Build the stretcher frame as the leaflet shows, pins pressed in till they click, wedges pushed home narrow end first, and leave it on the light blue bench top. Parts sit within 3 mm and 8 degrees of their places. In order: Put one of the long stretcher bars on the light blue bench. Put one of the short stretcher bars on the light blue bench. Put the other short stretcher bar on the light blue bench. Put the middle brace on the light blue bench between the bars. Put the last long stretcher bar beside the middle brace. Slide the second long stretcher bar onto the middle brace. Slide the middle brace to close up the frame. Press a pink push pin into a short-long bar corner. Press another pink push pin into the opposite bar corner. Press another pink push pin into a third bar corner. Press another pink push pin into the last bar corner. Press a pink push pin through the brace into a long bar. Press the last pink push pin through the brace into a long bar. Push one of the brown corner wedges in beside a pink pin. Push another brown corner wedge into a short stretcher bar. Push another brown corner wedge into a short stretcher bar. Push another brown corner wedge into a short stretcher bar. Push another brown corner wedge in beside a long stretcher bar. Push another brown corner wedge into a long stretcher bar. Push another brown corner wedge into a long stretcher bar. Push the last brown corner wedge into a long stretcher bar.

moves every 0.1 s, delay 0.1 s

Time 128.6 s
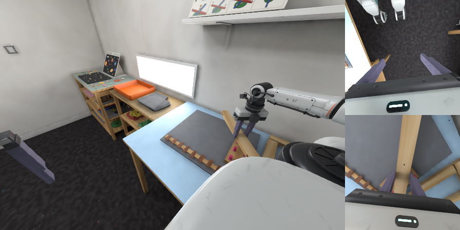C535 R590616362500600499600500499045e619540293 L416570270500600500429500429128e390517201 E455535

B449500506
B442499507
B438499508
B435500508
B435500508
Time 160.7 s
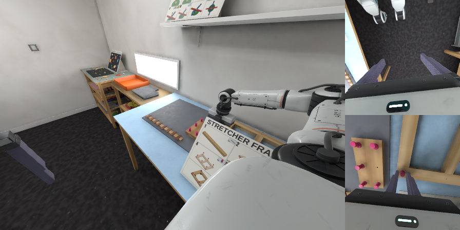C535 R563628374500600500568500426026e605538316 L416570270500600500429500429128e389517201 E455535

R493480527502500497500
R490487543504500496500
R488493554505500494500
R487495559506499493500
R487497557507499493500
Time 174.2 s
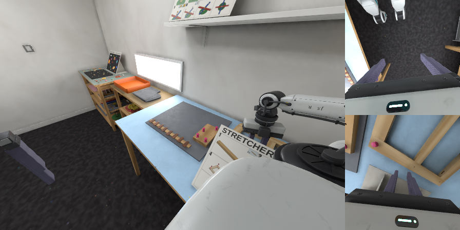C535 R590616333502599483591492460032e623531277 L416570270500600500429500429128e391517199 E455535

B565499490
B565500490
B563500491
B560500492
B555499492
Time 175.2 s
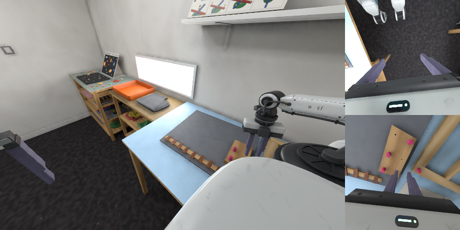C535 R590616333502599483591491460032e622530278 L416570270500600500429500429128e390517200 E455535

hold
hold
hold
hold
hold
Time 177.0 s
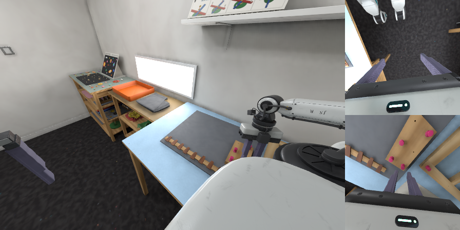C535 R582617325496598480598500479032e621531276 L416570270500600500429500429128e389517201 E455535

Re501503498
hold
hold
hold
hold
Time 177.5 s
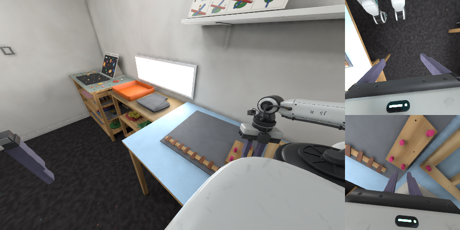C535 R582617325496598480598500479032e622531276 L416570270500600500429500429128e389517201 E455535

R500501500
R500503500
R500509500
R500514501
R500517502
R500516501
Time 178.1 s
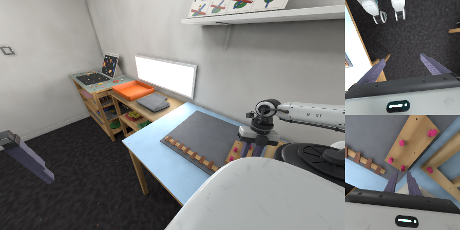C535 R582622325496598480598500479032e621532277 L416570270500600500429500429128e389517201 E455535

R500515500
R501513500e500505503
R500509500
R500506500
R500503500
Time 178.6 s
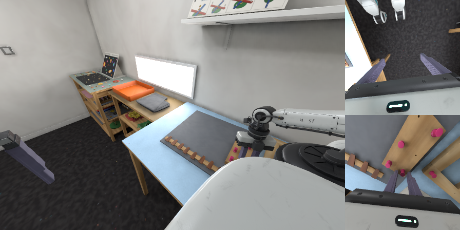C535 R582629325496598480598500479032e621533280 L416570270500600500429500429128e389517201 E455535

hold
hold
R500500500500500500468
hold
hold
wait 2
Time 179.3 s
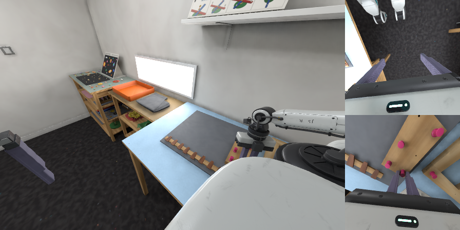C535 R582629325496598480598500479017e621533280 L416570270500600500429500429128e389517201 E455535

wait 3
R500498500
R500496500
R500489500
R500481500
R502476502500497501500
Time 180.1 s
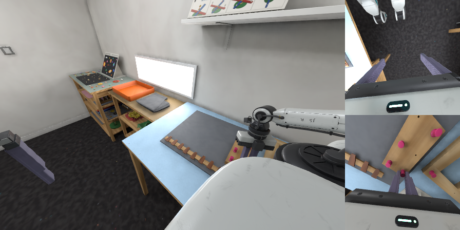C535 R582627325496598480598500479017e621533279 L416570270500600500429500429128e389517201 E455535

R506476503501493501500e501499491
R514483508502486502500e501501492
R521491514503479502500e501503496
R526497517504474502500
R528500519505471502500
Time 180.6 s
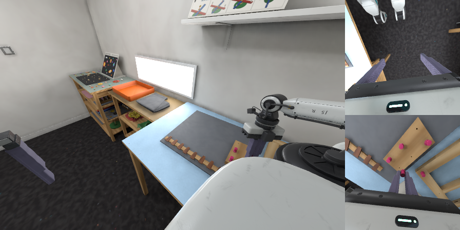C535 R588617329497598482600503499017e622532275 L416570270500600500429500429128e389517201 E455535

R529501519505470502500
R530501519505470502500
R530502519504469501500e501505499
R529501519504469500500e500505503
R529501519504469500500e500504503
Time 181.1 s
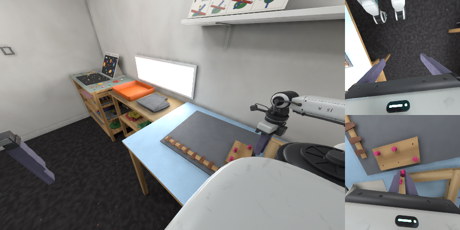C535 R604618339500599490585505553017e622534275 L416570270500600500429500429128e389517201 E455535

R529501519504469499500e500504503
R529501519504469499500e500504504
R530501519503470498500e499503507
R530501519503470498500e499502508
R529500519503469497500e499503508
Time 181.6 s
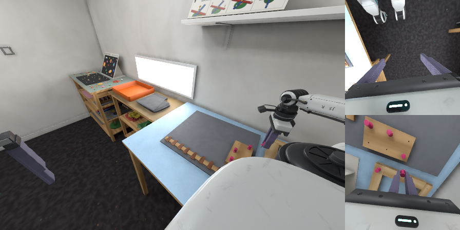C535 R620618350505600498542500591017e622535278 L416570270500600500429500429128e389517201 E455535

R529500519502469497500e499504508
R529501519502469496500e499506510
R529501520502469496500e498503511
R529501519502469495500e498504511
R529500519502470495500e498506512
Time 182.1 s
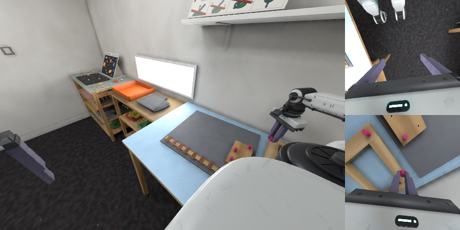C535 R635618360509599506484496599017e621538283 L416570270500600500429500429128e389517201 E455535

R529500519501470494500e497506513
R528502518501471494500
R526503516501473494500
R519504512500480495500
R512506508500488496500
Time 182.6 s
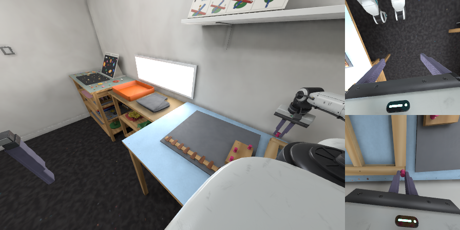C535 R651619370512598514435498576017e619541291 L416570270500600500429500429128e389517201 E455535

R506505505500494498500
R502503501
hold
hold
hold
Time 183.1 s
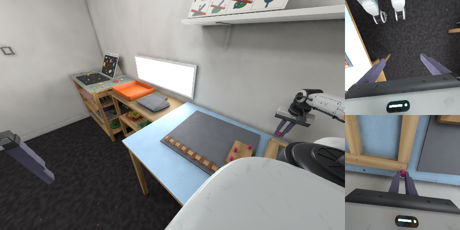C535 R654621373514598515426500568017e618542293 L416570270500600500429500429128e389517201 E455535

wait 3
R502502499
R503505499
R504508499
R504510499
R503509499
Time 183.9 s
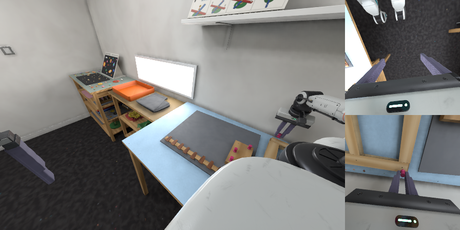C535 R655624372514598515426500568017e618543294 L416570270500600500429500429128e389517201 E455535

R502508499
R500507500
R499506500
hold
R499501501
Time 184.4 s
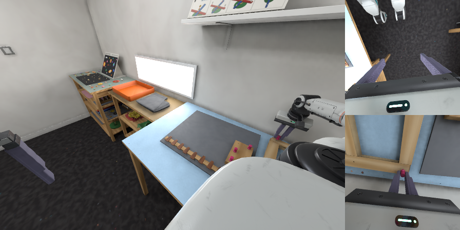C535 R656627372514598515426500568017e618544295 L416570270500600500429500429128e389517201 E455535

R498501502
hold
R498501502
R498501502
R498504502
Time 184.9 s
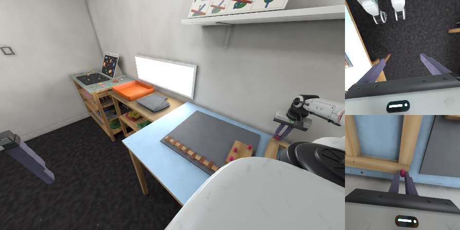C535 R655628373514598515426501568017e617544295 L416570270500600500429500429128e389517201 E455535

R499508501
R499511501
R499512501
R499510501
R499510501
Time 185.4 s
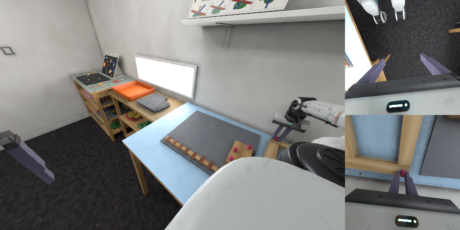C534 R655630373515598515426501568017e617545297 L416570270500600500429500429128e390517202 E455535

R499508501
hold
hold
R499505501e500505499
R499503501
R499501501
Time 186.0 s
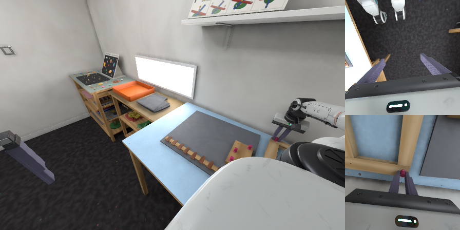C535 R655631373515598515426501568017e617546296 L416570270500600500429500429128e390517202 E455535

R499499501500500501510
hold
hold
hold
hold
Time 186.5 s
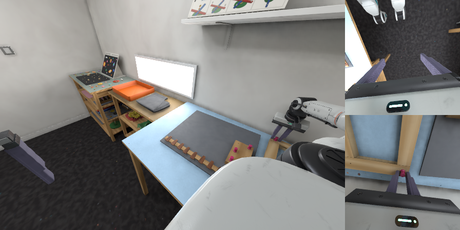C535 R655631373513598515426500568027e617546296 L416569270500600500429500429128e389517201 E455535

hold
hold
hold
R501500499
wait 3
R500499500
R500496500
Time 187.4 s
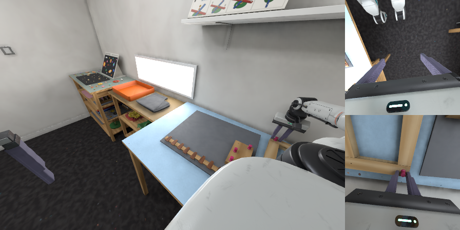C535 R655631373514598515426500568027e617546296 L416570270500600500429500429128e389517201 E455535

R500489500
R499481500
R496476498
R491475496499499500505
R478480492497499502500
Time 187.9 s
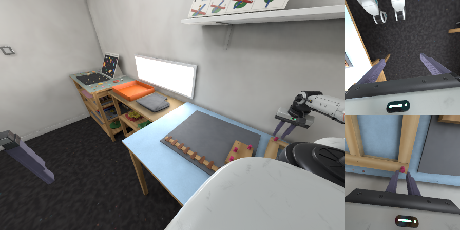C535 R654622372514598515426500568027e618542294 L416570270500600500429500429128e389517201 E455535

R463487488496500504500e505495487
R452494485494500506500
R446498482493500507500
R442500480493500507500
R442499480493500507500e501497495
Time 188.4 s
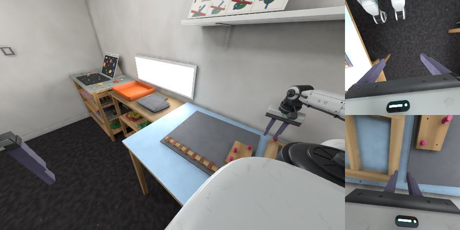C535 R634617365506600507426500567032e620539287 L416570270500600500429500429128e389517201 E455535

R442499480493500507500e501501497
R442499480492500507500e500502500
R441500480492500508500e499500504
R442500481492499508500e498501507
R446500483493499507500e498501508
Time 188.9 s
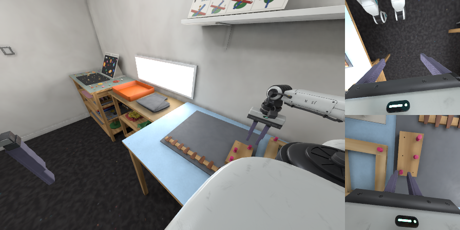C535 R599616353494600493426500567032e620537285 L416570270500600500429500429128e389517201 E455535

R453502484494500506500e498503508
R468504489496500505500
R483506494498500503500
R492504498
R497502500
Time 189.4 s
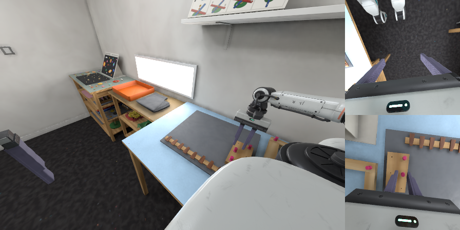C535 R582617347487598485425500567032e620538289 L416569270500600500429500429128e389517201 E455535

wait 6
R500500501
hold
hold
hold
R500501500
R500504500
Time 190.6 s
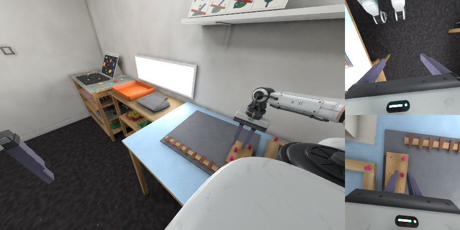C535 R581617347486598485425500567032e619538289 L416569270500600500429500429128e389517201 E455535

R501509501
R501514503
R500517502499500500500
R500517501
R500514501
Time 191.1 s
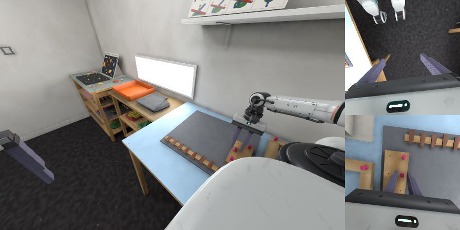C535 R582623348486598484425500566032e619538291 L416569270500600500429500429128e389517201 E455535

R500512500
R500509500
R500506500
R500503500
hold
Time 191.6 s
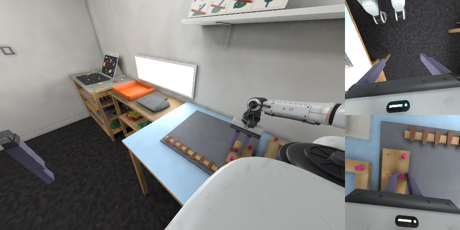C535 R581629348486598484425500567032e618538293 L416569270500600500429500429128e389517201 E455535

hold
R500500500500500500468
hold
hold
hold
hold
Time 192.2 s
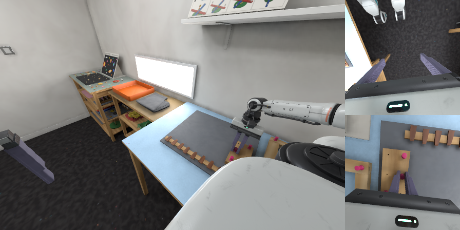C535 R582629348486598484425500567016e618538293 L416569270500600500429500429128e389517201 E455535

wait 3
R500499500e501503498
R500497500
R500491500
R500485500
R500479499
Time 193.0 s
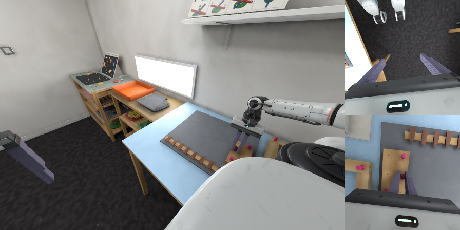C535 R582627348486598484425500566016e618539293 L416570270500600500429500429128e389517201 E455535

R500475500
R500477500
R500482500e501500497
R500489500e501504498
R500495500e500502500
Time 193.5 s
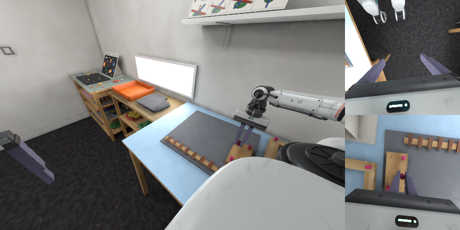C535 R582616348486598485425500567016e619538290 L416570270500600500429500429128e389517201 E455535

hold
hold
hold
hold
B497500500
B491500501
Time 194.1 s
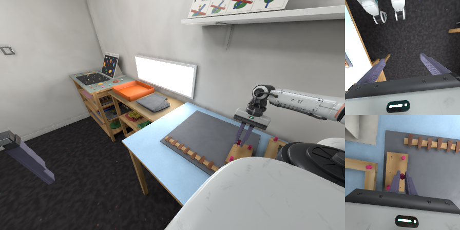C535 R582615348486598484425500567016e619538290 L416570270500600500429500429128e389517201 E455535

B481500502
B471500504
B462500505
B454500506
B447500506
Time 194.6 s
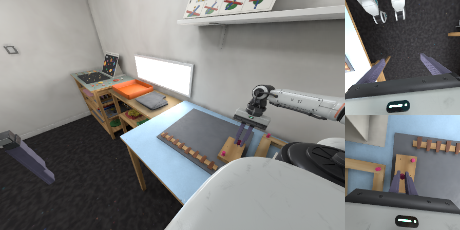C535 R582615348487598484425501566016e618538291 L416570270500600500429500429128e388517203 E455535

B442499507
B437499508
B434499508
B433500508
B433500508
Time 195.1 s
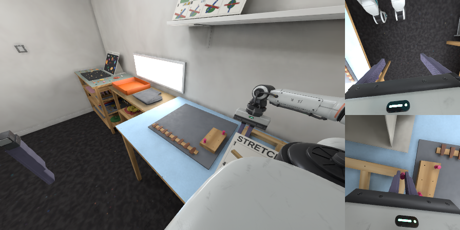C535 R582615348486598484425500567016e617538292 L416570270500600500429500429128e387517204 E455535

B433500508
B436499508
B441499507
B446500507
B453500506
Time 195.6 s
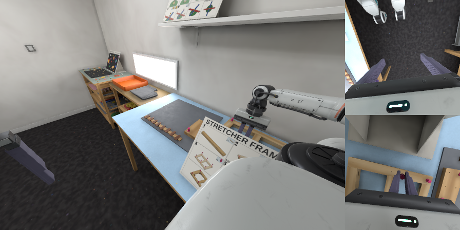C535 R581615348486598484425500567016e617539292 L416570270500600500429500429128e387517204 E455535

B461500505
B469500504
B478500503
B488500501
hold
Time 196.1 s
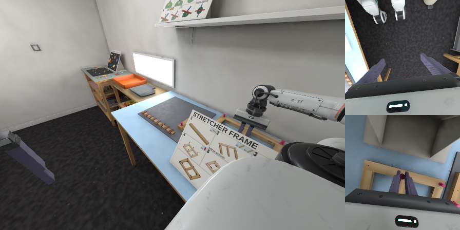C535 R581615348486598485425500567016e618539291 L416570270500600500429500429128e388517202 E455535

hold
hold
hold
hold
hold
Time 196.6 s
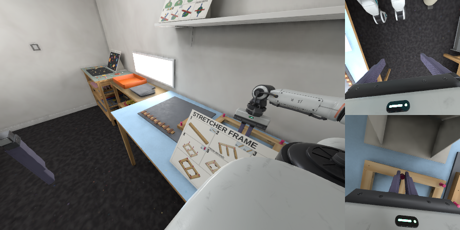C535 R582615348486598484425500566016e619538290 L416570270500600500429500429128e389517201 E455535

hold
hold
R502500498500499500500
R505501495500498500500
R514502486500494500500
R525503475500489500500
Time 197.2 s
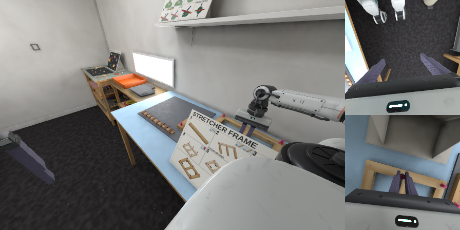C535 R583615346487598484424500564016e620538289 L416570270500600500429500429128e389517201 E455535

R534504466500485500500e507497464
R539505461500483500500e506499458
R539506461500483500500e503497461
R537507464499484500500e501496465
R527508473499488499500e500499475
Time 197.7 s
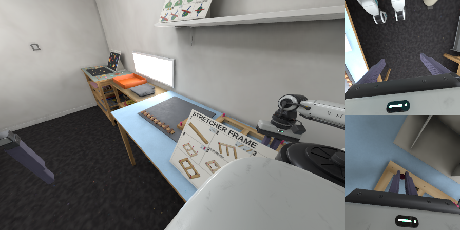C535 R603618328491598482408499540016e622536270 L416570270500600500429500429128e389517201 E455535

R517508483499492499500
R508506492
R503503498500499500500
R501501500
hold
